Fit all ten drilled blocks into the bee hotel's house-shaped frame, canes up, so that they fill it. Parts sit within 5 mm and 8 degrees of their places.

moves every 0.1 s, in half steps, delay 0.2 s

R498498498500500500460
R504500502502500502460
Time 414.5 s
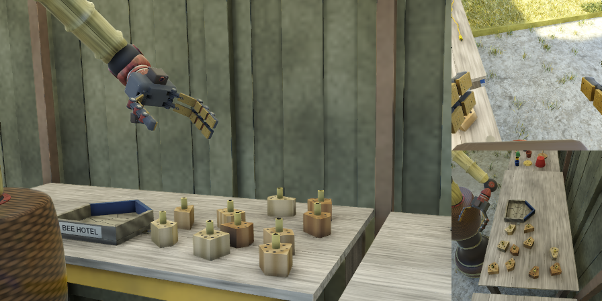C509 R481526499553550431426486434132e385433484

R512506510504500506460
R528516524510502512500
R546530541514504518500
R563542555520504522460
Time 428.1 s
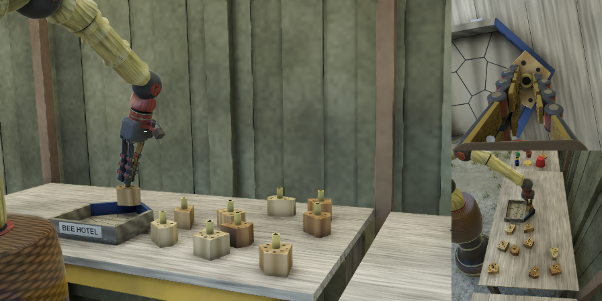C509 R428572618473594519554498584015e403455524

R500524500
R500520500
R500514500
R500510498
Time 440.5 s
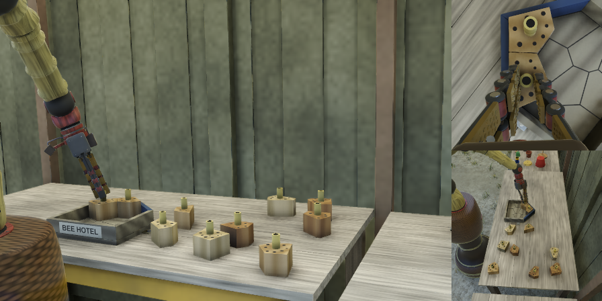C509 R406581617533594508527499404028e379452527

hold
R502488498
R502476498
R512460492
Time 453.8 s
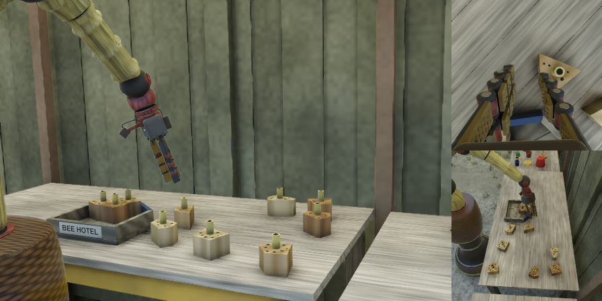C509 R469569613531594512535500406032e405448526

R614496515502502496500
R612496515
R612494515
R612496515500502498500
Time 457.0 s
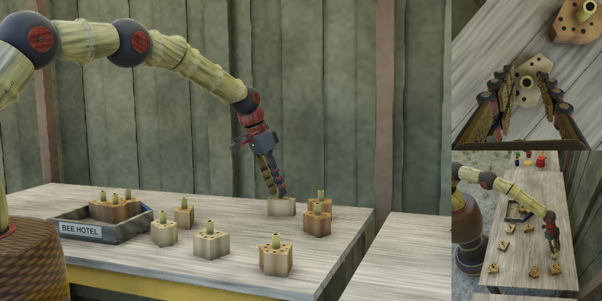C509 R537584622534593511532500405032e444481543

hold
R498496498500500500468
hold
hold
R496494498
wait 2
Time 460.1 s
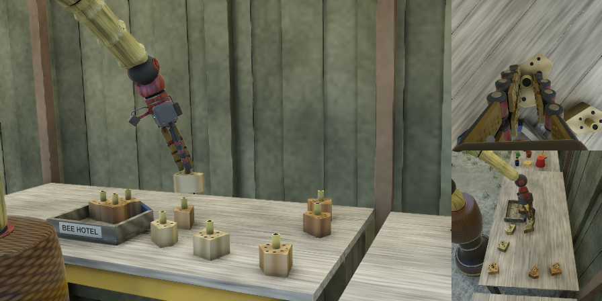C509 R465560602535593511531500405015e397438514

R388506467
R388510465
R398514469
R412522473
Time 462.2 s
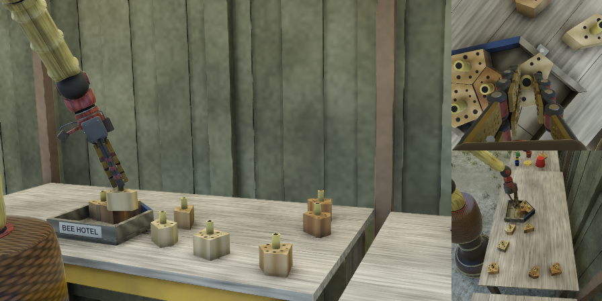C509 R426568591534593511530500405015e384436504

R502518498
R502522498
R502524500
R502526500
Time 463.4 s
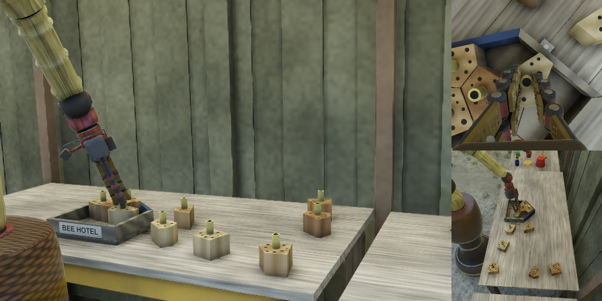C509 R426581591534593511530500405015e385442511

R502496498
hold
hold
hold
hold
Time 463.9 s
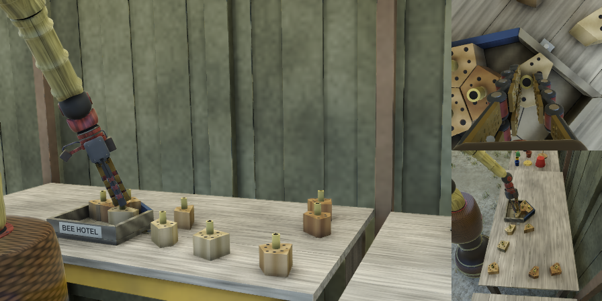C509 R426581591534593511530500405015e385442511

hold
hold
hold
R502498498500500500516
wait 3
R500496498
hold
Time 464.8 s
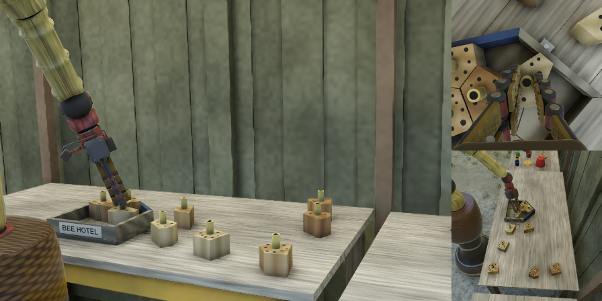C509 R426581591534593511530500405021e386442512

R500494498
R502484496
R508470496
R528452494500502500500
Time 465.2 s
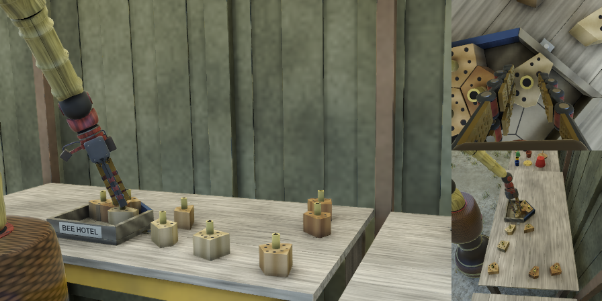C509 R426580592534593511530500405032e385442511

R554448489500506500500
R584456489500514500500
R604476487500522500500
R616488487500528500500
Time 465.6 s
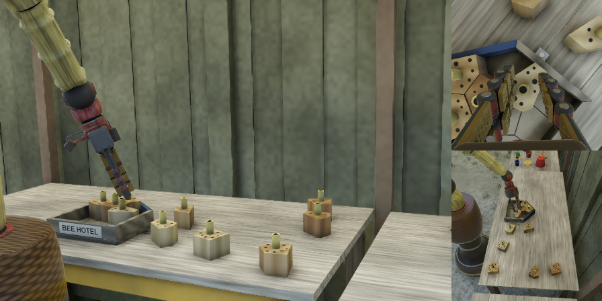C509 R433572590534593510527501404032e387438508

R618494485500530500500
R616494485500530498500
R614496483500530498500
R616494483500530498500
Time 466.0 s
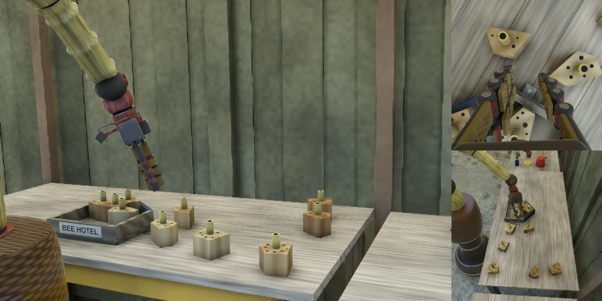C509 R456570588534594504509501400032e396440513

R616496483500532498500
R614498485500532498500
R614498485500530498500
R614496485500530498500
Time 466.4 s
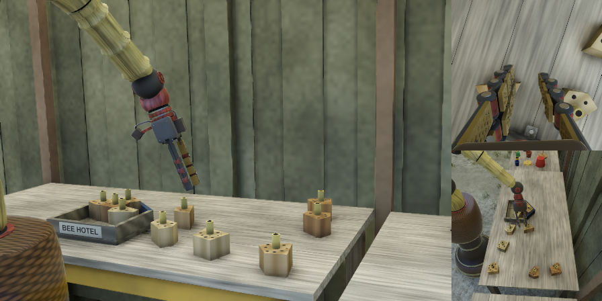C509 R480569585534594496487501401032e408444518

R614496485500530498500
R614496487500530498500
R614496487500530498500
R612496487500530496500
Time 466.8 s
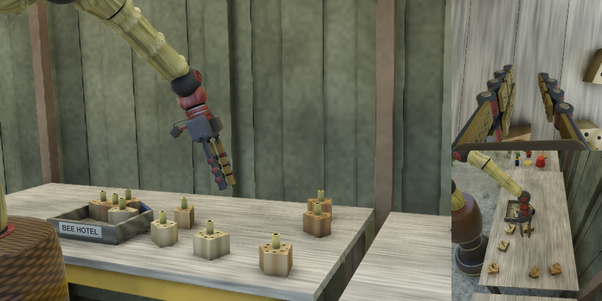C509 R503569582532594489467500406032e422451524

R612496485500530496500
R612498485500530498500
R612498485500530498500
R612502487500530498500
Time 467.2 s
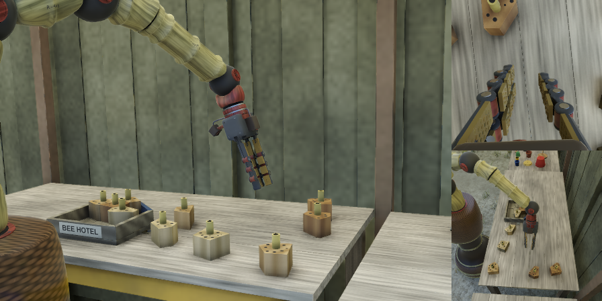C509 R530569579529594481445500416032e437461528

R608504487500528498500
R594508487500526498500
R574510489500522496500
R544512493500514496500
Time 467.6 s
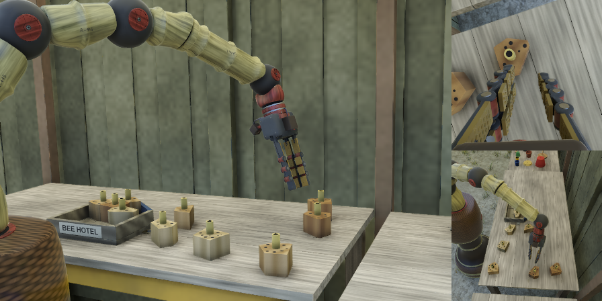C509 R549570577524594476431499428032e453477532

R518512496
R502508498500502498500
hold
hold
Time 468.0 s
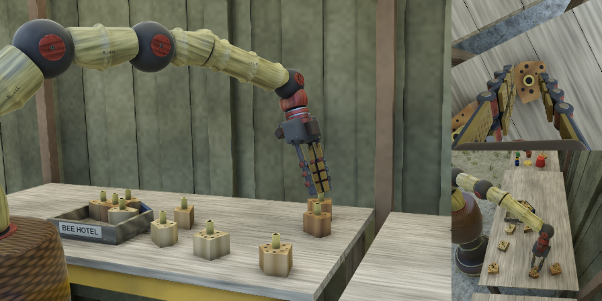C509 R558574575523594474425500434032e458484534

hold
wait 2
R496494498
R494492498
R492494498
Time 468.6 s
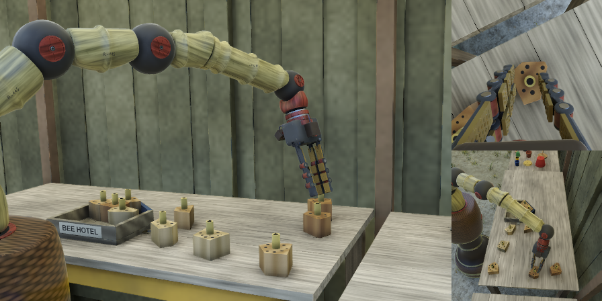C509 R558574576523594474425500434032e458485534

R494494498
hold
hold
hold
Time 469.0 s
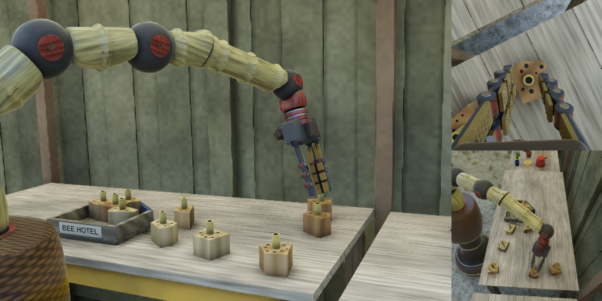C509 R558574576523594474425500434032e458484534

R496508496
R494522494502500500500
R492536494
R496540496
R496534498
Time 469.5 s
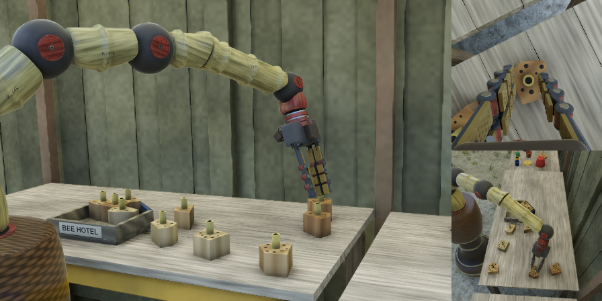C509 R557578575523594474425500434032e458485533

R496524498
hold
R496500498
hold
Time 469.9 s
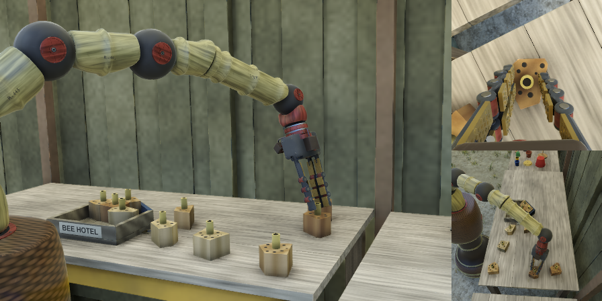C509 R557584575523594474425500434032e459488534

hold
R498496498500500500468
hold
hold
hold
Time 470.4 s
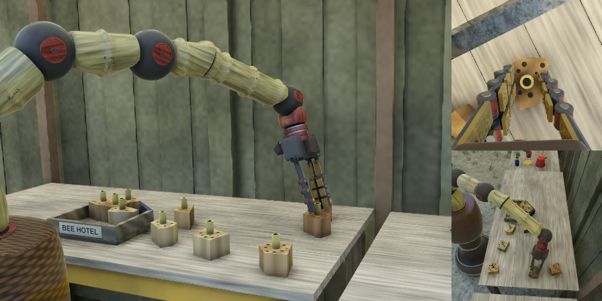C509 R557584575523594474425500434032e459488534

hold
hold
hold
hold
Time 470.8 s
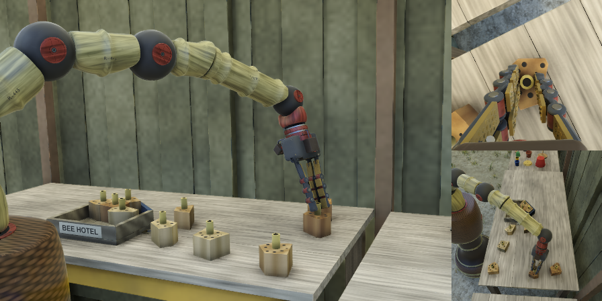C509 R557584575523594474425500434016e459488534

R496492498
R496482498500498500500
R496464498500494500500
R494434500500480500500
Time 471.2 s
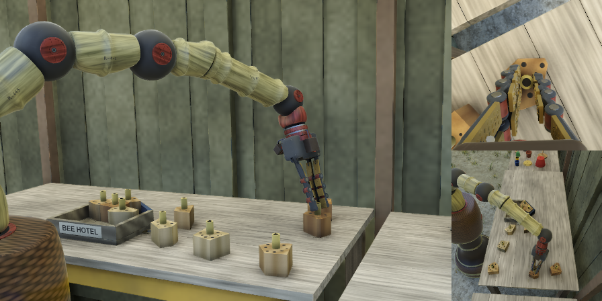C509 R557583575523594474425500434015e458487534

R488408500500464500500e474442484
R474392500500448500500e460418472
R458394502500438500500e448408467
R442400507500434500500e440404463
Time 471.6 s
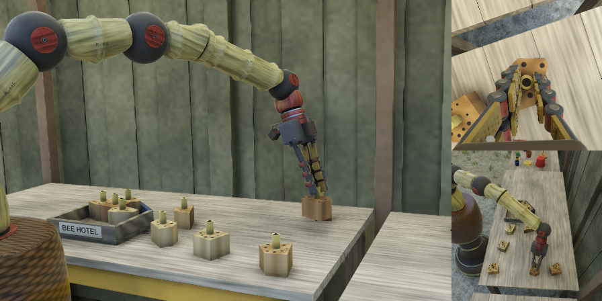C509 R555569576529594480442500419015e452474530

R428414509500434502500e434414463
R414430513500436502500
R404442515500436502500
R394458515500434502500
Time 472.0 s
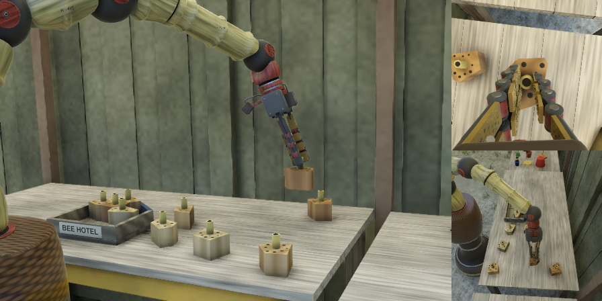C509 R542551578535594495484501401015e437454521

R390472513500434502500
R386484513500434502500
R386490515500434502500
R386494517500434502500
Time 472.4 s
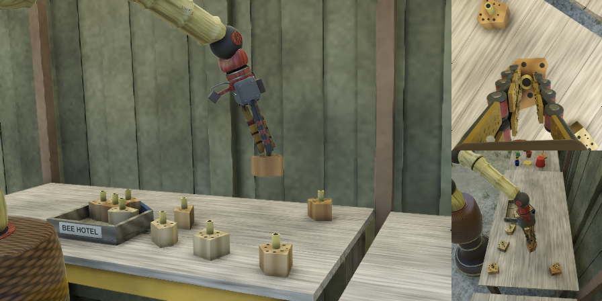C509 R520545581534593511530500405015e421441511

R386498517500434502500
R384498517500434502500
R384498515500432502500
R384498515500432502500
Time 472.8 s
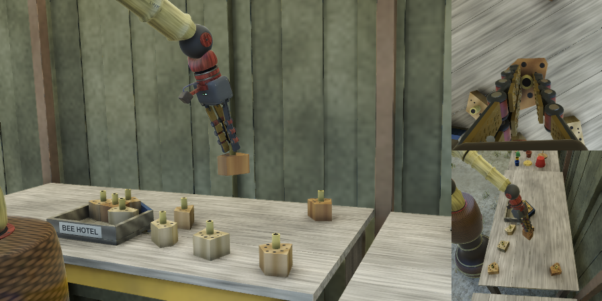C509 R498545584526593524569499428015e409434504

R384498515500432504500
R384498515500434504500
R384496517500434502500
R384498517500434502500
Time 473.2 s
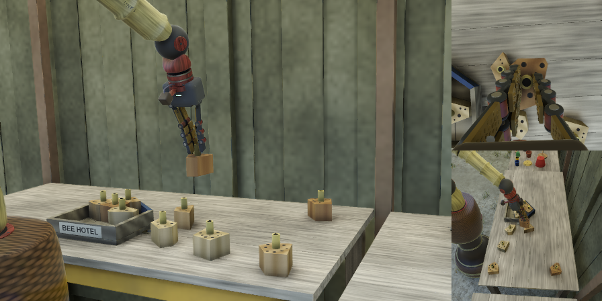C509 R472545588510594534596499472015e400431499

R382498515500432502500
R384498515500432502500
R384498515500432502500
R384504515500432502500
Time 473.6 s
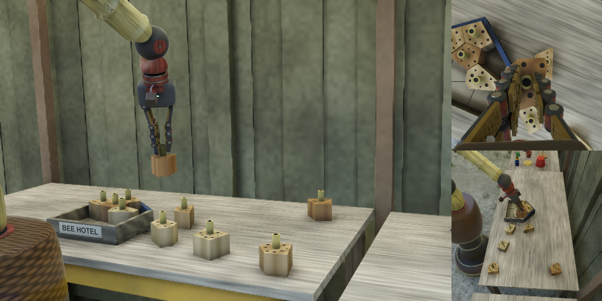C509 R452545591497594535599499513015e394430496

R384512513500432504500
R388520513500434504500
R392528513500434502500
R400546511500434502500
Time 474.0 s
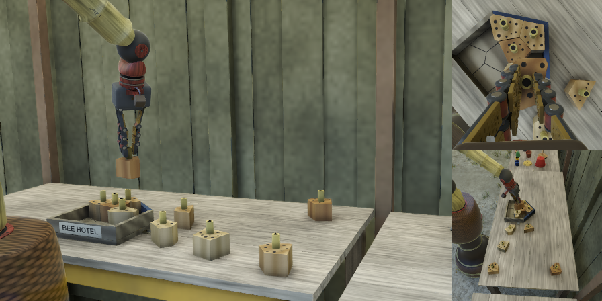C509 R426548594480594528580499560015e391431498

R412562509500434502500
R438570507500446504500
R464566504500460502500
R484552498500478502500
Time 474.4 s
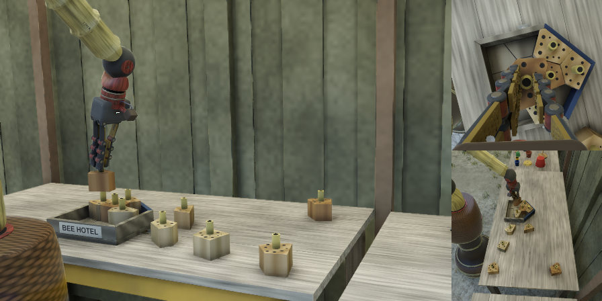C509 R412559596471594518551500586015e392435506

R494532498
R500512496
hold
hold
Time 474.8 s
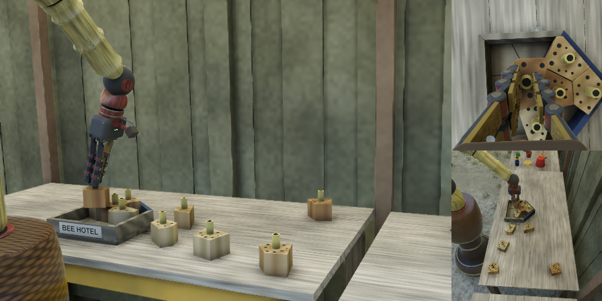C509 R409567597468594515543500590015e394439511

hold
hold
hold
R502498498
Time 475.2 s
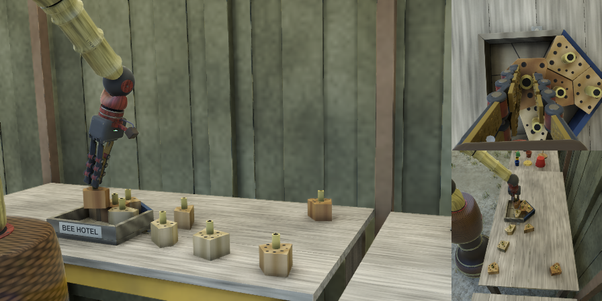C509 R410567597469594515543500590015e394439511

hold
R502498498
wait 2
R502500498502500498500
R504504500504500498500
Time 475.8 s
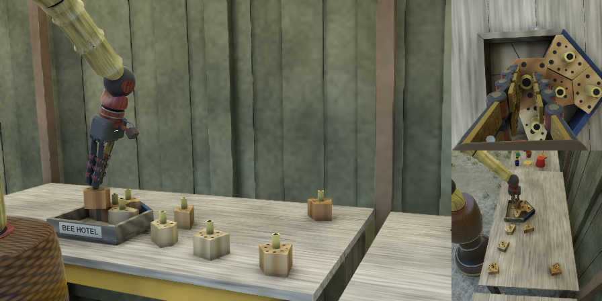C509 R410568597469594515543500590015e395439511

R502508498
R502512498
R500518498
R500524498
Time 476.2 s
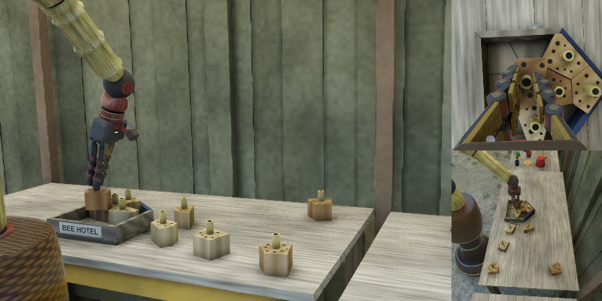C509 R410569597469594516543498590015e395440512

R500526498
R500526498
R500524498
R500522498
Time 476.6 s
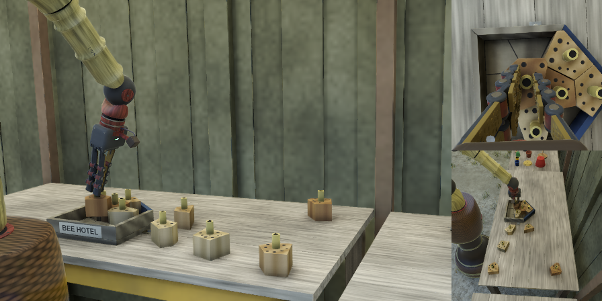C509 R410575597469594516543499590015e396442514

R500520498
R500516498
R500512498
R502506498
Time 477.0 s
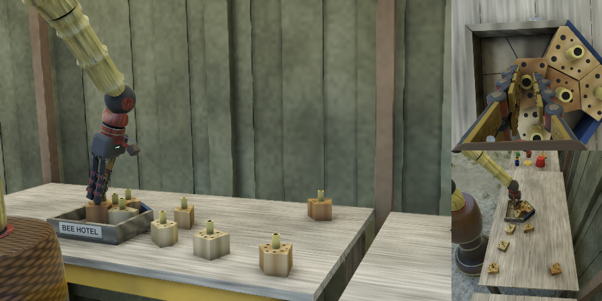C509 R410580597469594516543498590015e397444516

hold
hold
hold
R500498498
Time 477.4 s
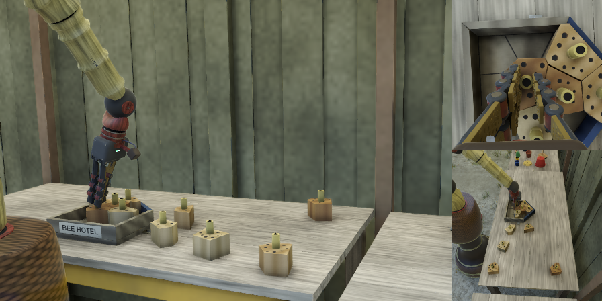C509 R410581597469594516543498590015e397445517

hold
hold
hold
R500496498
hold
hold
hold
R500498498500500500516
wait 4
R500496498
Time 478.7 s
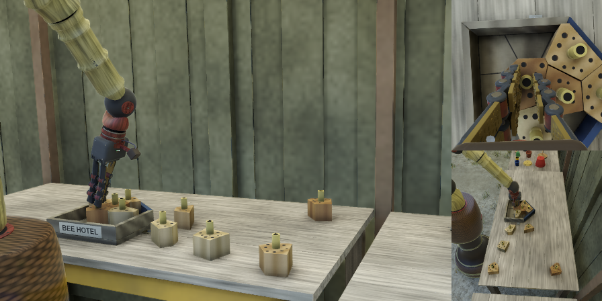C509 R410581597470594516543498590018e397445517

hold
hold
R500494498
R500484498
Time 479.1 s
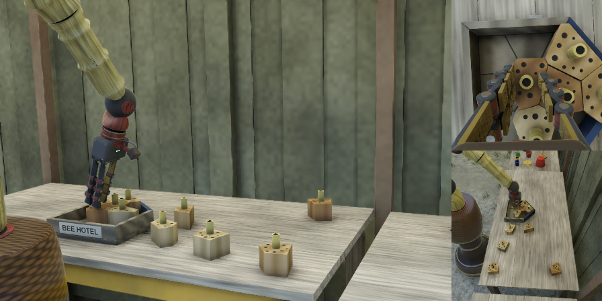C509 R410581597469594516543498590031e397445517

R504468498
R522446498500502500500
R546434499500508500500
R580444505500516500500
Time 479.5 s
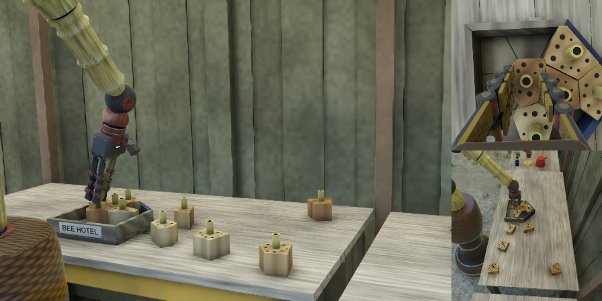C509 R412576597470594516543498590031e397442514

R604466507500524500500
R616484509500530500500
R616490509500534500500
R616492509500534500500
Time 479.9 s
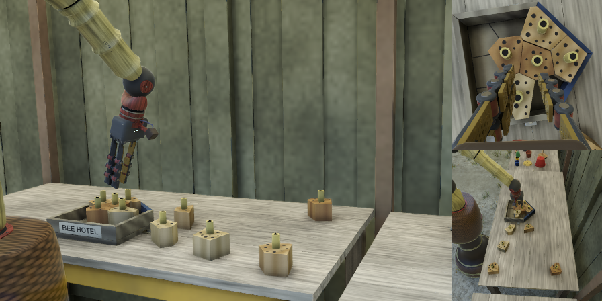C509 R434568599473594522559499581031e402441513

R616494507500536500500
R616496509500536500500
R616496509500536498500
R616498509500534498500
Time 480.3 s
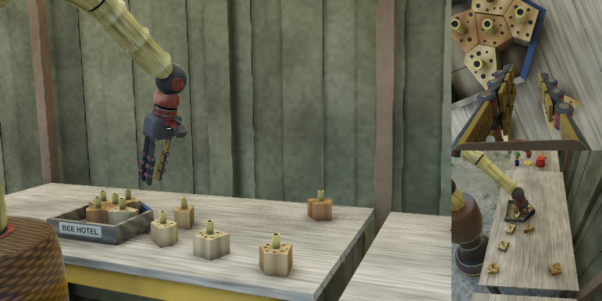C509 R457567601477593527577500564031e412444516

R616496509500534498500
R616496509500534498500
R616496509502536498500
R614498509502536498500
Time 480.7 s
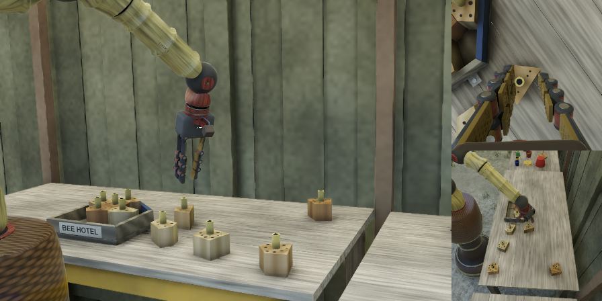C509 R479567602483594531588500547031e423448519

R614496509500534498500
R616496509500534498500
R616496509500534498500
R614498509502536498500
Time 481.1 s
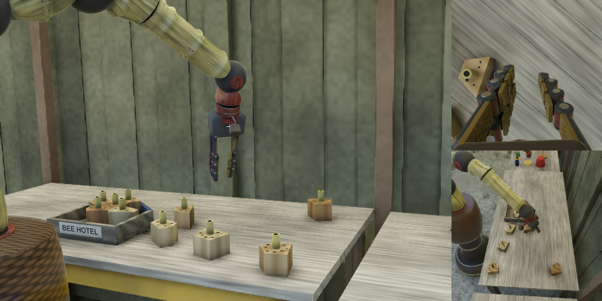C509 R506567604492594535598500522031e434455521

R614496509502536498500
R614496509502536498500
R614496509500534498500
R614498509500534498500
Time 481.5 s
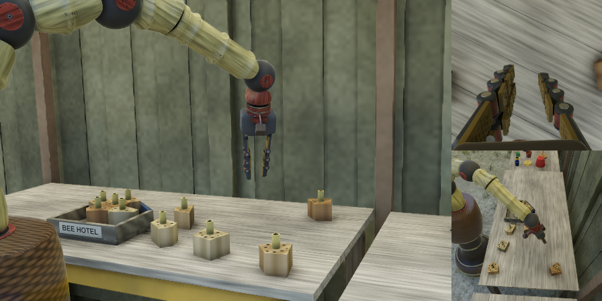C509 R526567606499593536600500501031e446463524

R614502509502534498500
R614506509502536498500
R610510509502534498500
R594516509500532498500
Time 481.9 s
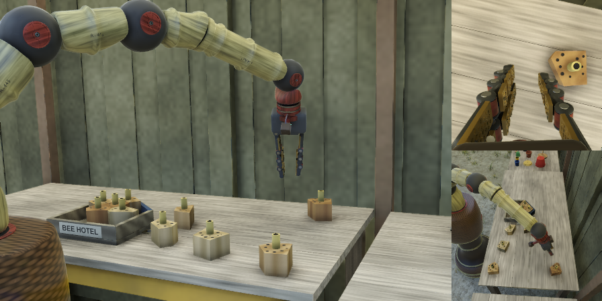C509 R550568607507593535597501477031e458477528

R574522505500526496500
R540522504502518496500
R516518502
hold
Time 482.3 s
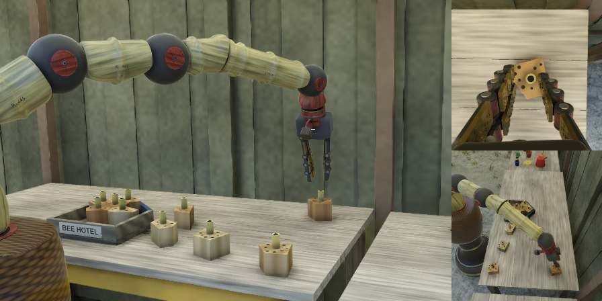C509 R567573609514593533591500460031e467492531

hold
R494496500500500500500
hold
R496498498
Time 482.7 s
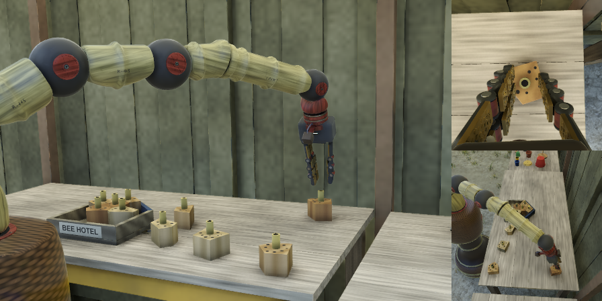C509 R567574609515593533591500459031e467494531

hold
R496500496
R494508494
R492520494
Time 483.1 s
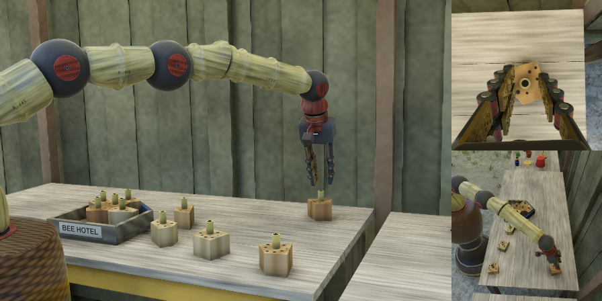C509 R567575609515593533591500459031e467494531

R494530496498500500500
R494534496
R496530498
R496520496
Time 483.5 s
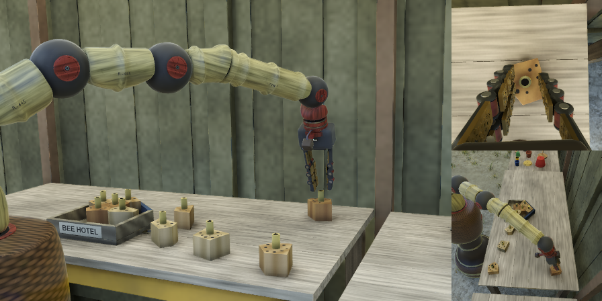C509 R566581608514594532591500459031e468497531

R494512496
R496504496e504528504
Re504526506
hold
